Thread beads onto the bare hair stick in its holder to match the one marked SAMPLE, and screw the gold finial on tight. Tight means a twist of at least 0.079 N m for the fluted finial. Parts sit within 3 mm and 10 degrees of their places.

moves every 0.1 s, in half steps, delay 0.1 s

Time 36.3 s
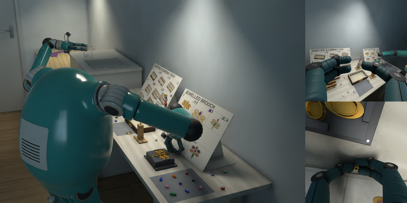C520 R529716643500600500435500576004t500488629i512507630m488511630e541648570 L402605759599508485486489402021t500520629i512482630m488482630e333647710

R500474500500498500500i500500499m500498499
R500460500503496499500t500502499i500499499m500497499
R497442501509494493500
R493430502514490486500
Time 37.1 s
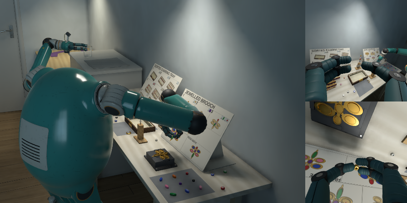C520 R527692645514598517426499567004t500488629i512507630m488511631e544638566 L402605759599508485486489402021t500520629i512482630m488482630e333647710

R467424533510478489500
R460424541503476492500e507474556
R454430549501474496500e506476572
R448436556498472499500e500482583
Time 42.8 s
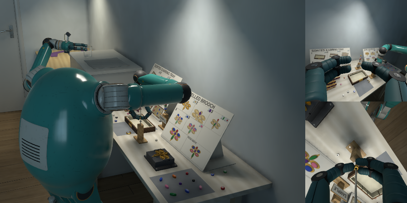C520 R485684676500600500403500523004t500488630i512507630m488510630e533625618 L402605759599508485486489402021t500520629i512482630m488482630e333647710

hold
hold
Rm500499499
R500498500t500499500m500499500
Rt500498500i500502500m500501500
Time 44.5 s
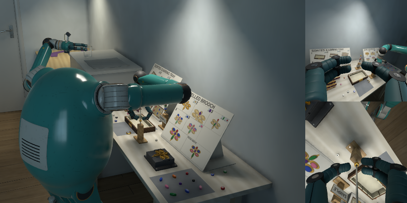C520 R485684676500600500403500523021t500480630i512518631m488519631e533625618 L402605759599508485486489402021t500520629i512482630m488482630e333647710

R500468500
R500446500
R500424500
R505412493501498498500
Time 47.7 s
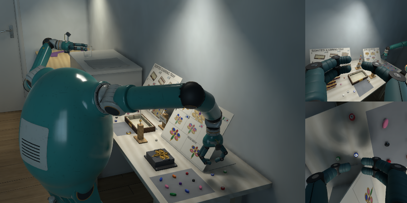C520 R569700589504600501402504479021t500480630i512518631m488519631e535600535 L402605759599508485486489402021t500520629i512482630m488482630e333647710

R500516500
hold
hold
hold
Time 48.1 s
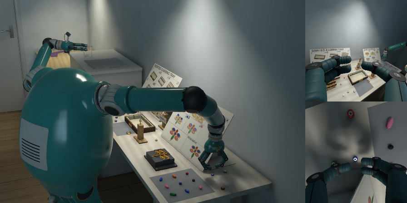C520 R569705589500600500402500478021t500480630i512518631m488519631e537604536 L402605759599508485486489402021t500520629i512482630m488482630e333647710

hold
R503516503
R505532508e513520517 Le498500499
R506540506
R505536504500500500500
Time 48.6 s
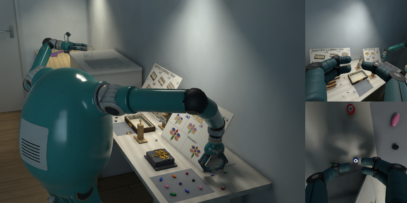C520 R570711590500600500402500478021t500480630i512518631m488519631e539607539 L402605759599508485486489402021t500520629i512482630m488482630e333647710

R501530498
R498522499
R500514500
R502508501
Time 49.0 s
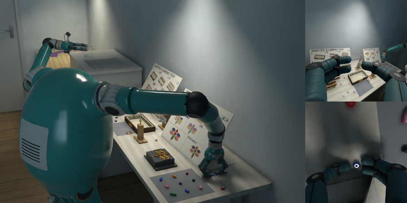C520 R570715590500600500402500478021t500480630i512518630m488518630e540610540 L402605759599508485486489402021t500520629i512482630m488482630e333647710

R500508500
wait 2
Rt500505501i500496501m500496501
hold
Rt500504500m500496500
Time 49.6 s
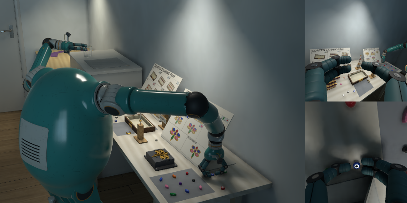C520 R570715590500600500402500478017t500483629i512517630m488517630e540610540 L402605759599508485486489402021t500520629i512482630m488482630e333647710

Rt500503500i500496500m500495500
Ri500496500
Rt500503501i500496501m500496501
Rt500503501i500496501m500496501
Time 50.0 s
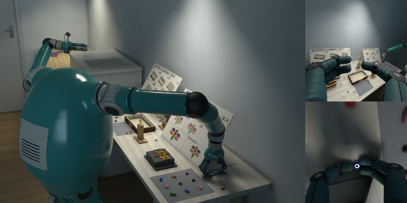C520 R570716590500600500402500478010t500486629i512513630m488512630e540610540 L402605759599508485486489402021t500520629i512482630m488482630e333647710

Rt500498501i500501501m500496501
R500508500t500499500i500500501m500500501
Rt500500499i500499500m500500499
Rm500501500
Rt500501500
hold
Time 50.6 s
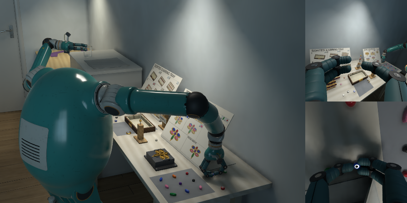C520 R570716590500600500402500478007t500487629i512511630m488510630e540610540 L402605759599508485486489402021t500520629i512482630m488482630e333647710

hold
R500500500
R500490500
R500474500
R497456501501500496500m500499500
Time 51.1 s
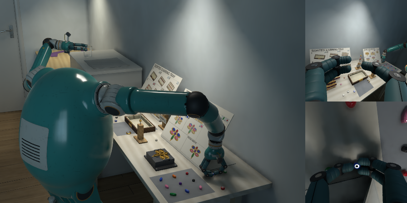C520 R570713590500600500402500478007t500487629i512511631m488510630e539609539 L402605759599508485486489402021t500520629i512482630m488482630e333647710

R491436501502500488500t500501500
R486422503504500478500
R478418509507500470500
R467422516508500467500t500502499
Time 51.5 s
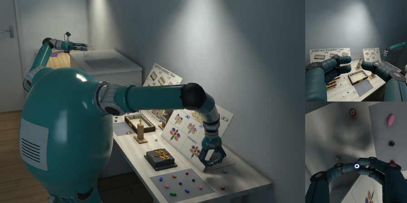C520 R568697591516599503404516478007t500487630i512511631m488510630e533597533 L402605759599508485486489402021t500520629i512482630m488482630e333647710

R454424526508500473500
R443426533508500484500
R432436539506500496500i500498499
R427448544503500510500
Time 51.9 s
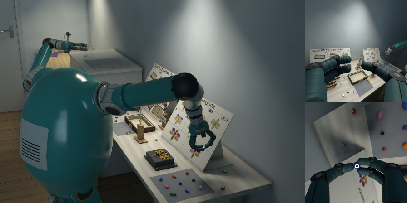C520 R556681599529595509407530479006t500487629i512511631m488510630e528589529 L402605759599508485486489402021t500520629i512482630m488482630e333647710

R422460550499500521500
R419470553495498526500
R418476555493498525500
R419478558494500523500
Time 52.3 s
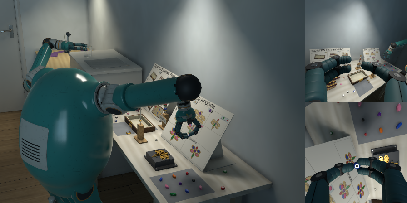C520 R541674608516599507404517478006t500487629i512511631m488510630e531592532 L402605759599508485486489402021t500520629i512482630m488482630e333647710

R420478562493500519500e547540568
R421478565495500513500
R424478568
R430476570501500503500
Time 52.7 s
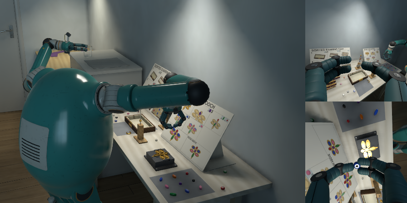C520 R523669622504600503403505478006t500487629i512511631m488510630e541601547 L402605759599508485486489402021t500520629i512482630m488482630e333648710

R431480573506500500500
R432480575512500496500
R435478579517500494500e504514599
R441478581521498495500e496508592
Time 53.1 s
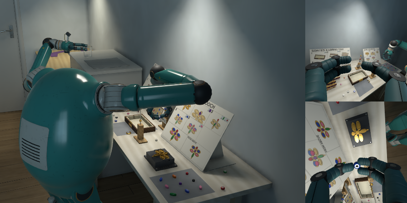C520 R506664641507599511403509479006t500487629i512511631m488510630e547608574 L402605759599508485486489402021t500520629i512482630m488482630e333647710

R445478582523498496500e491508590
R445484582520500499500e487512593
R447480587502500505500e476504608
R450482590481500510500
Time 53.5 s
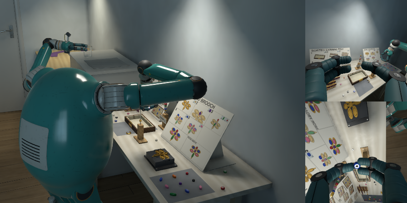C520 R495659660507597521403512480006t500487629i512511631m488510630e544610596 L402605759599508485486489402021t500520629i512482630m488482630e333647710

R451486587472500511500
R455494577473500509500
R467504556481500506500
R481512536489498502500
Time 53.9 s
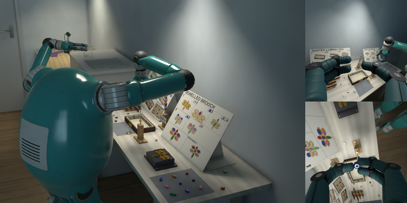C520 R486658675501600503402502478006t500487629i512511631m488510630e536610615 L402605759599508485486489402021t500520629i512482630m488482630e333647710

R491510518
R498504506500500500500
hold
R500500500
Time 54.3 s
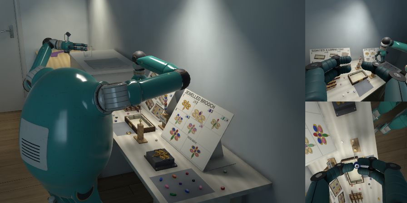C520 R484659678500600500402500478006t500487629i512511631m488510630e531610621 L402605759599508485486489402021t500520629i512482630m488482630e333647710

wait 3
R507508498
R513516498
R511520500
R504518499
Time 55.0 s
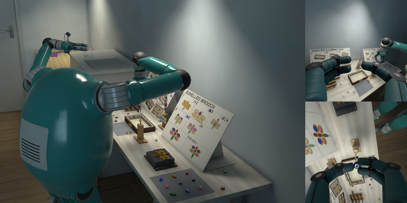C520 R485661678500600500402500478006t500487629i512511631m488510630e532611621 L402605759599508485486489402021t500520629i512482630m488482630e333647710

R500514500
R500510500
R500508500
R500508500
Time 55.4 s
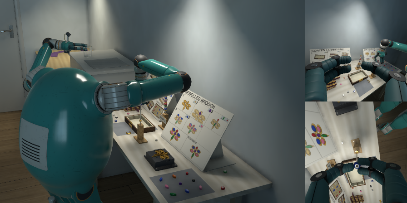C520 R486664678500600500402500478006t500487629i512511631m488510630e533613620 L402605759599508485486489402021t500520629i512482630m488482630e333647710

R500508500
R500506500
hold
hold
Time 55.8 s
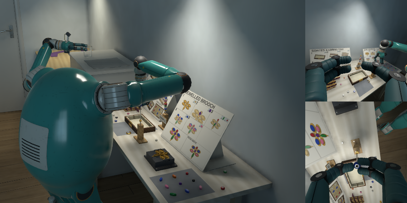C520 R486666678500600500402500478006t500487629i512511631m488510630e533614620 L402605759599508485486489402021t500520629i512482630m488482630e333647710

hold
R500512500
R500524500
R500532500
R500534500
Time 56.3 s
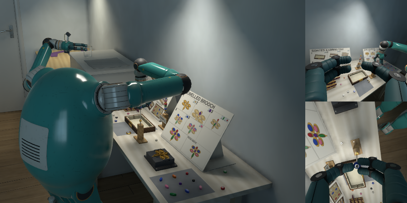C520 R486670678500600500402500478006t500487629i512511631m488510630e533616620 L402605759599508485486489402021t500520629i512482630m488482630e333647710

R500540500
R500542500
R502540501
R499538502
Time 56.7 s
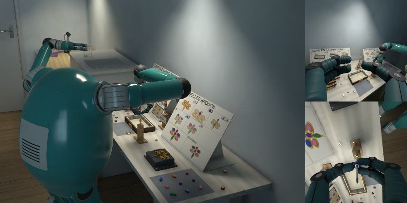C520 R486679678500600500402500478006t500487629i512511631m488510630e533621620 L402605759599508485486489402021t500520629i512482630m488482630e333647710

R499534502
R500528500
hold
R500504500
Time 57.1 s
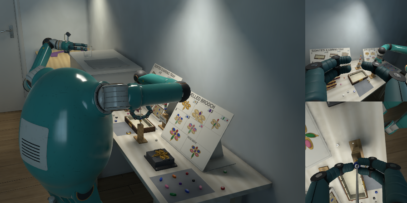C520 R486685678500600500402500478006t500487629i512511631m488510630e532624620 L402605759599508485486489402021t500520629i512482630m488482630e333647710

hold
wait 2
Rt500501500i500499500
R500498500t500500501i500499500
Rt500498500i500502500m500502500
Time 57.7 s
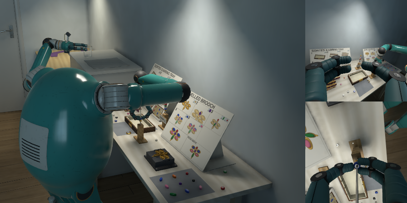C520 R486685678500600500402500478006t500487630i512511631m488510630e532624619 L402605759599508485486489402021t500520629i512482630m488482630e333647710

Rt500497500i500503500m500503500
Rt500496500i500505500m500505500
Rt500496500i500505500m500506500
hold
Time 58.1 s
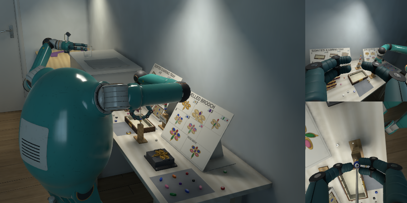C520 R486685678500600500402500478014t500484630i512515631m488514630e532624620 L402605759599508485486489402021t500520629i512482630m488482630e333647710

hold
hold
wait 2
R500498500
R500488500
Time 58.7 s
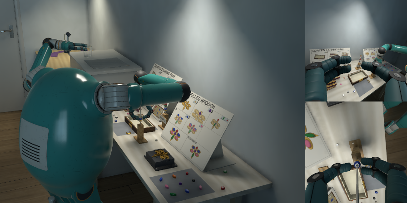C520 R486684678500600500402500478019t500482630i512517631m488517631e532624620 L402605759599508485486489402021t500520629i512482630m488482630e333647710

R500470500
R500450500
R501430498
R502416494500498500500
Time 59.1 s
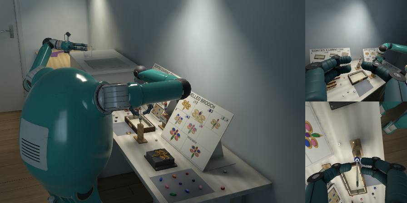C520 R486674678500600500402500478019t500482630i512517631m488517631e533619620 L402605759599508485486489402021t500520629i512482630m488482630e333647710

R505412487503494499500
R511440470510486497500
R521492448519474494500
R531532443525466490500
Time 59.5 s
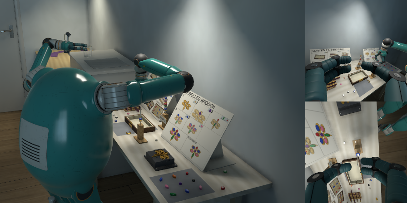C520 R488661673502600506405503470019t500482630i512517631m488517631e535612616 L402605759599508485486489402021t500520629i512482630m488482630e333647710

R539544457526464486500
R545548487524460481500
R553552517519454477500
R553560534506448479500e506518479
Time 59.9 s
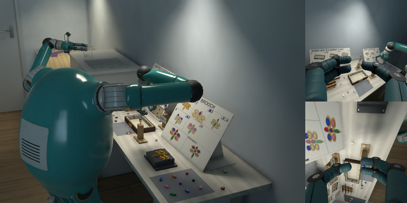C520 R497671667509596526419522446019t500482630i512517631m488517631e543616599 L402605759599508485486489402021t500520629i512482630m488482630e333647710

R545572535488446485500
R531576531477450492500
R520576520471456498500
R512572515471462502500
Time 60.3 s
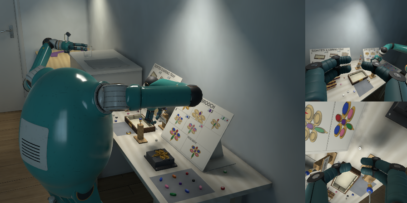C520 R506687674507598520447521418019t500482630i512517631m488517631e543621599 L402605759599508485486489402021t500520629i512482630m488482630e333647710

R509572510473468505500
R506564506477474504500
R503550503486482503500
R501532503492490504500
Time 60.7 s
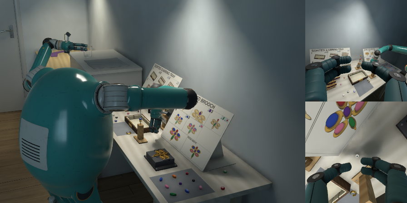C520 R507702675501600502467502406019t500482630i512517631m488517631e539628607 L402605759599508485486489402021t500520629i512482630m488482630e333647710

R500516500
R500504500500498500500
hold
hold
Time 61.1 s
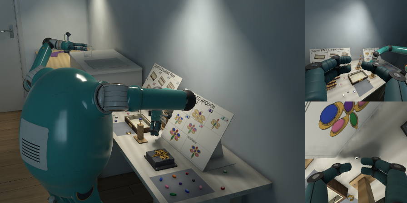C520 R507705675500600500470500404019t500482630i512517631m488517631e538630609 L402605759599508485486489402021t500520629i512482630m488482630e333647710

hold
R498516499
R498534499
R498540499
R499536502
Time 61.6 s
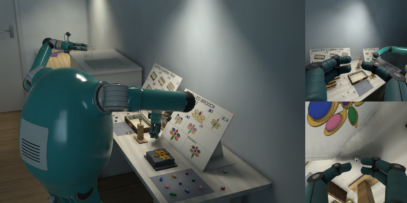C520 R507711675500600500470500404019t500482630i512517631m488517631e537633609 L402605759599508485486489402021t500520629i512482630m488482630e333647710

R500530500
R500524500
R500516500
R500508500
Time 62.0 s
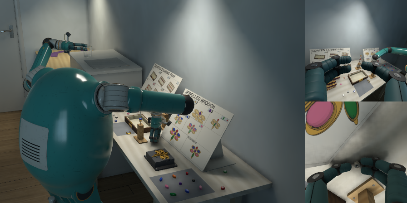C520 R507716675500600500470500405019t500482630i512517630m488517630e536636609 L402605759599508485486489402021t500520629i512482630m488482630e333647710

hold
R500506500
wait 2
Rt500506501i500496501m500496501
Rt500506500
Ri500496500m500496500
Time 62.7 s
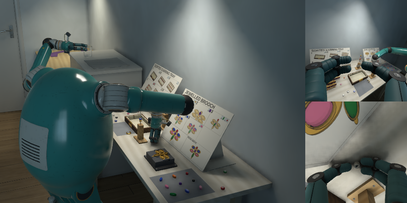C520 R506716676500600500470500405014t500484629i512516630m488516630e536636610 L402605759599508485486489402021t500520629i512482630m488482630e333647710

Rt500503500i500495500m500495500
Rt500502500
Rt500503501i500496501m500496501
Rt500498501i500501501m500496501
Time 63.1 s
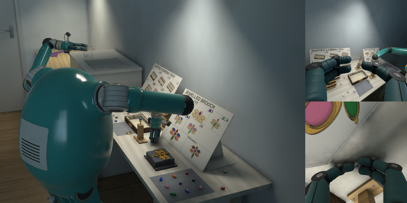C520 R506716676500600500470500404007t500488629i512512630m488511630e536636610 L402605759599508485486489402021t500520629i512482630m488482630e333647710

Rt500497500m500496500
Rm500495500
Rt500501499i500499500m500501500
Rt500502500m500501500
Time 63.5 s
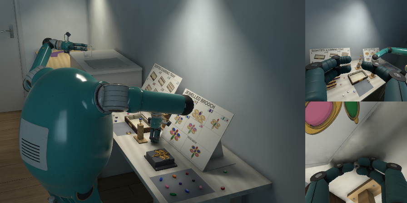C520 R506716676500600500470500404005t500486629i512512630m488506630e536636610 L402605759599508485486489402021t500520629i512482630m488482630e333647710

hold
hold
R501498498
R501490498
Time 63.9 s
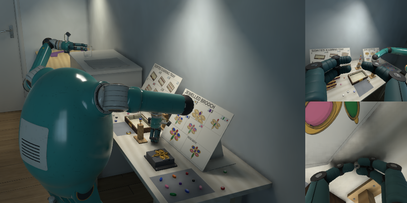C520 R506716676500600500470500405005t500488629i512511630m488507630e536636610 L402605759599508485486489402021t500520629i512482630m488482630e333647710

R500474500
R500456500503500499500
R499438497512500496500
R499424496522500491500
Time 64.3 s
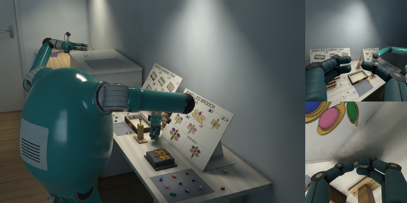C520 R506709675501600502470502405005t500488629i512512630m488508630e538631607 L402605759599508485486489402021t500520629i512482630m488482630e333647710

R498422495528500489500e524452464
R498422495530500488500
R495414496529500489500
R490408498524500492500
